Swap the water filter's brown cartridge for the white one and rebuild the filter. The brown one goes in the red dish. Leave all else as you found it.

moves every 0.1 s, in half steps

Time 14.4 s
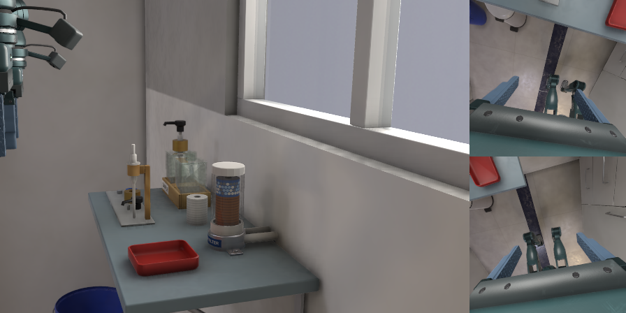C511 R434530393500600501535500406110e420489320 L403538479501600501535500406110e333497505

hold
B501501500
B505505500
B510510500
B514515500
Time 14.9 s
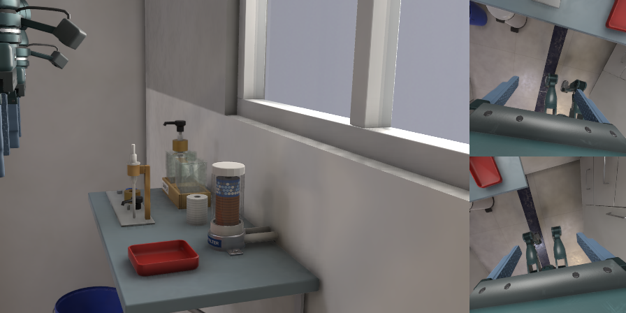C511 R435530395501600501535500406110e421489323 L404538481501600501535500406110e335497508

B519519500
B523524500
B527528500
B529531500
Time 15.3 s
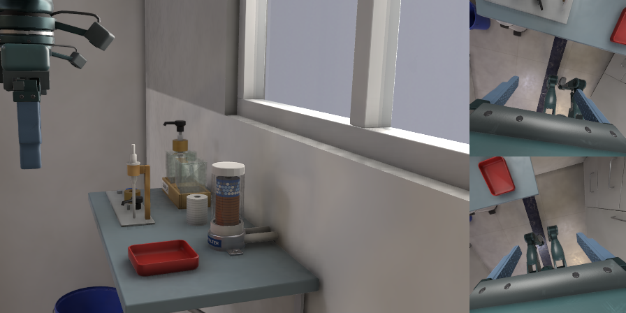C511 R441530408500600501535500406110e427489335 L410538494501600501535500406110e340497520

B532533500
B534535501
B536536501
B536537500
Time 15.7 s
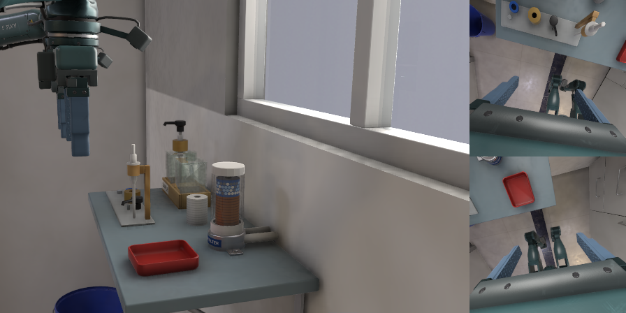C511 R449530427500600501536500407110e435489354 L418538513501600501536500407110e348497539

B536538500
B536537500
B535536500
B533534500
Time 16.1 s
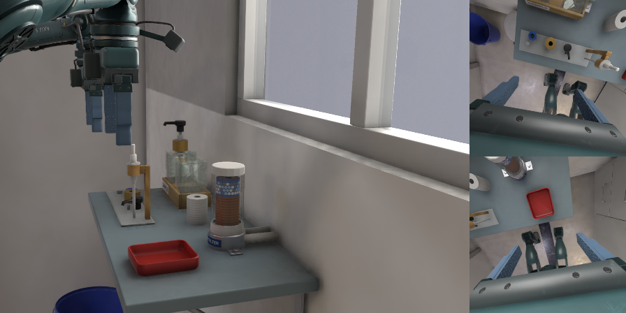C511 R458530448500600500536500407110e444489375 L427539533500600500536500407110e357497560

B530531500
B527528500
B524524500
B520520500
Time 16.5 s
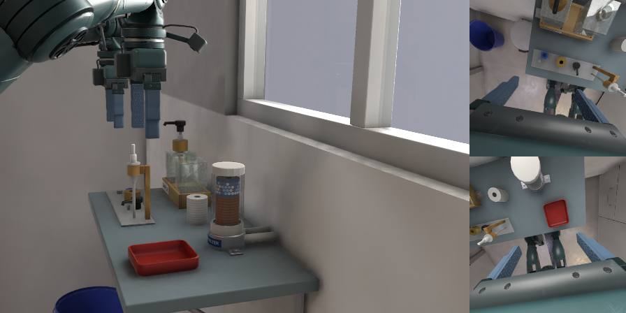C511 R465530464500600500536500407110e451489391 L434539549500600500536500407110e364497576

B515516500
B511512500
B506507501
hold
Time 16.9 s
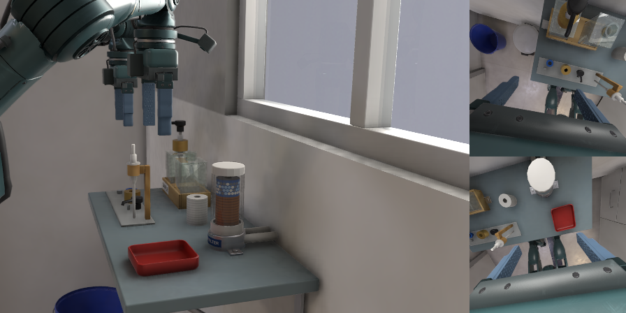C511 R468530471500600500536500407110e454489397 L437539556500600500536500407110e367497583

hold
hold
hold
hold
hold
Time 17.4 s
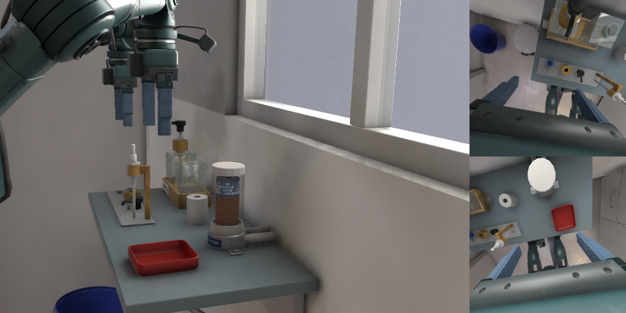C511 R468530471500600501536500407110e454489397 L437538556500600500536500407110e367497582

E494503
E473515
E443532
E416546
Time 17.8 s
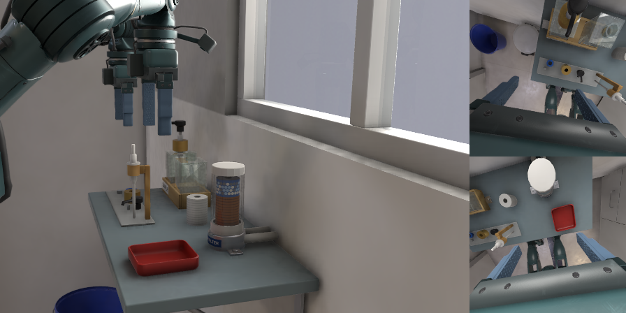C511 R468530471500600501536500407110e454489397 L437538556501600500536500407110e367497583

E407551
E421544
E450528
hold
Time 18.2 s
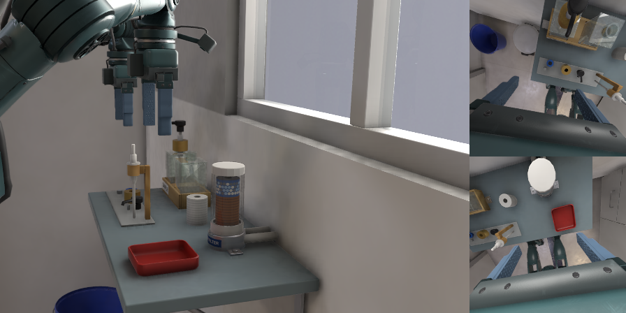C511 R468530471500600501536500407110e454489397 L437538556500600500536500407110e367497583

hold
hold
hold
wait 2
R510500502500508500466
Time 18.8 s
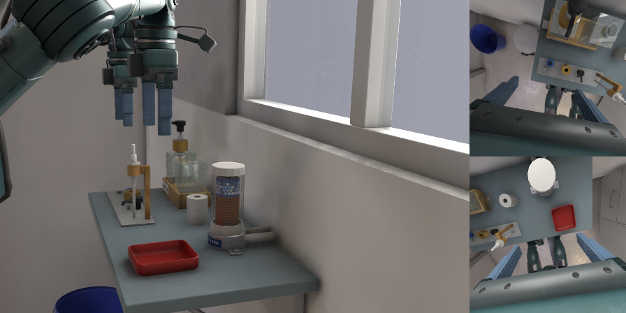C511 R468530471500600501536500407110e454489397 L437538556500600500536500407110e367497583

R522500506500518500500
R532502508500528500500
R538502508500532500500
R540502510500534500500
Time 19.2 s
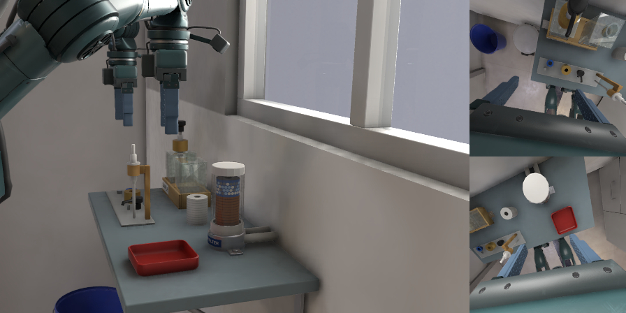C511 R474530472500600501518500402080e455489400 L437538556501600501536500407110e367497583

R540502510500536500500
R540502510500536500500
R540504510500534500500e500496524
R540504510498534500500
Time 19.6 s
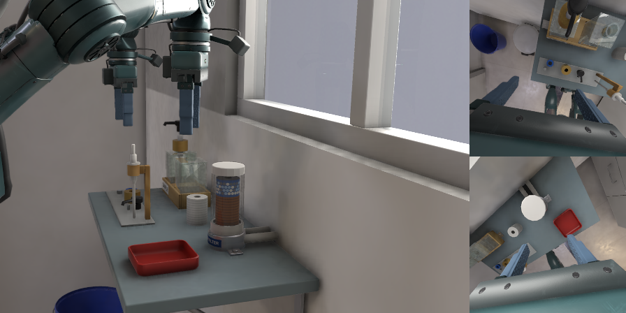C511 R483531474500600500492500400076e455489405 L437538556500600501536500407110e367497583

R540504510500536500500
R542506510500536500500
R542508510500534498500
R540512510500534498500
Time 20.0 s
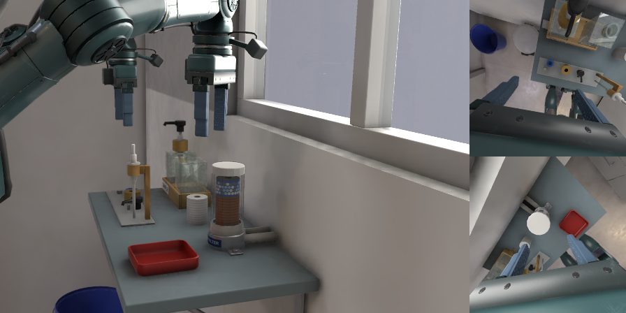C511 R492532476500600500466500406076e457490411 L437538556501600501536500407110e367497583

R536514510500534500500
R530522506500534500500
R520528504500534500500
R510526502500524500500
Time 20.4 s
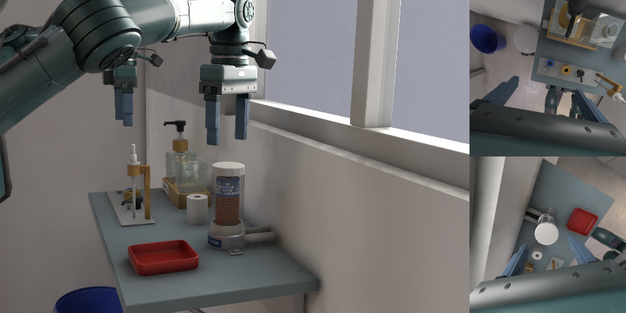C511 R498536478500600500443500418076e458493415 L437538556500600501536500407110e367497583

R504520502500514500500
R500512500
hold
hold
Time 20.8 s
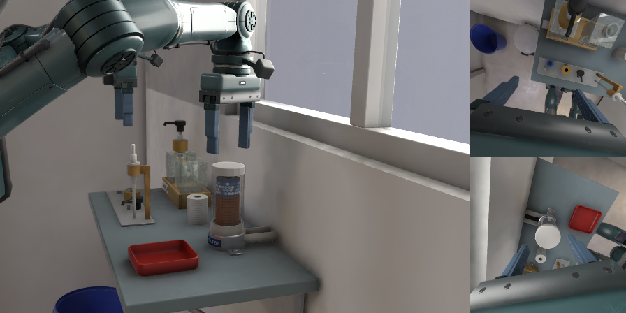C511 R498539478500600500438500422076e459494415 L437538556500600500536500407110e367497583

hold
R500510500500510500500
R500522498500522500500e498496498
R500534498500530500500
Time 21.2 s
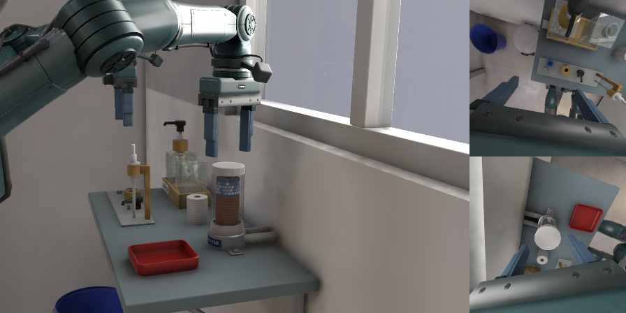C511 R498542478500600500432500427076e459494414 L437538556500600500536500407110e367497583

R498542498500534498500
R498550498498538500500
R500550500498538500500
R500544502500530500500
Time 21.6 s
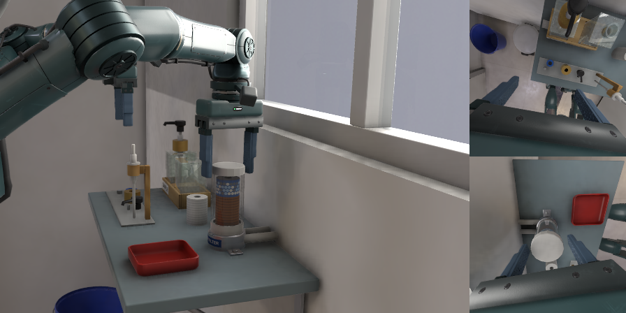C511 R498551478500600499415500447076e460495413 L437538556500600500536500407110e367497583

R500534500500522500500
R500518500500514500500
R500506500
hold
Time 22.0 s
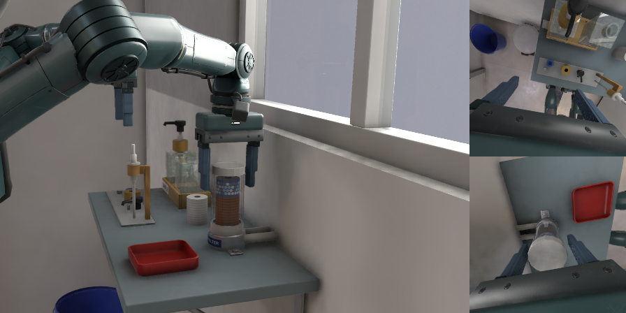C511 R498556478500600500410500457076e460496413 L437538556500600500536500407110e367497583

R500500500500498500470
hold
hold
hold
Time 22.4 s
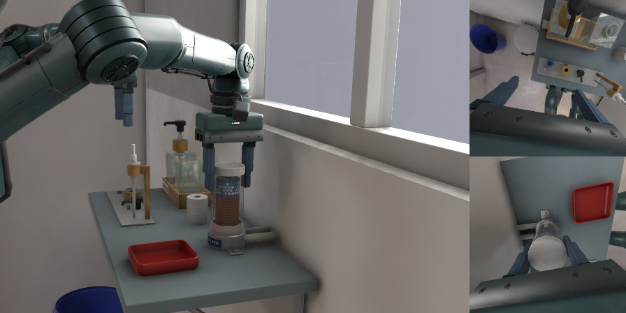C511 R498556478500600500410500457058e460496413 L437538556500600500536500407110e367497583

hold
hold
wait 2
R500498500502478500500
R500498500502452500500
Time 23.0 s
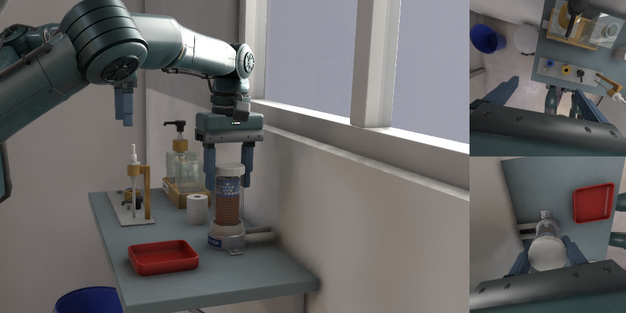C511 R498556478500600500412500452058e461496413 L437538556500600500536500407110e367497583

R500496500502424500500e506508492
R500496500502404500500
R500496500502394502500
R500496500502392502500
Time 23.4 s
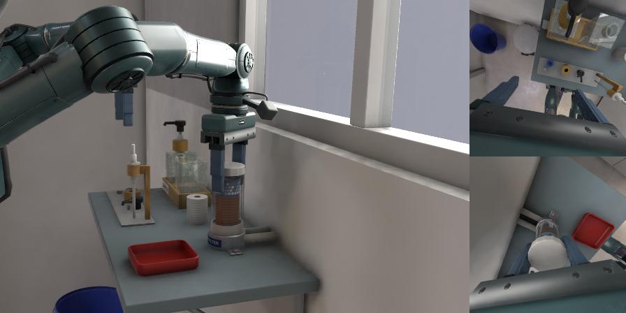C511 R498556478500600500459500409058e463499412 L437538556500600500536500407110e367497583

R500496500502394502500e508514494
R500494500502394502500
R500494500502394502500
R500494500502398502500
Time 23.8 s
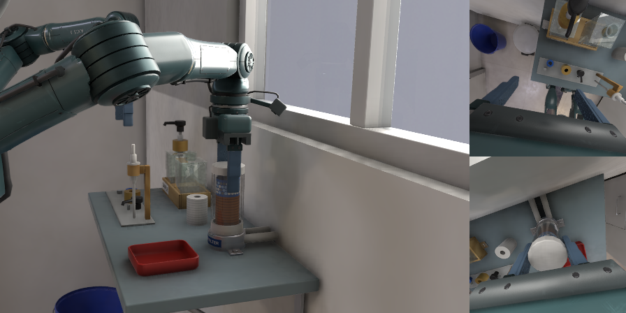C511 R498556478500600499536499407058e465503410 L437539556500600500536500407110e367497583

R500494500502416500500e504510496
R500494500502438502500
R500494500502466502500
hold
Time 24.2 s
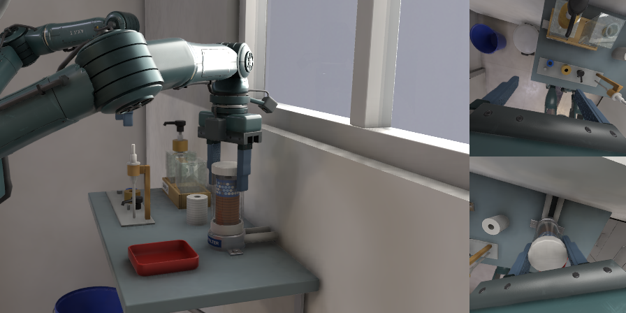C511 R498556478501600499575499433058e466505410 L437538556500600500536500407110e367497583

hold
R500494500502498502510
R500496500502500502509
R498498498502520502500
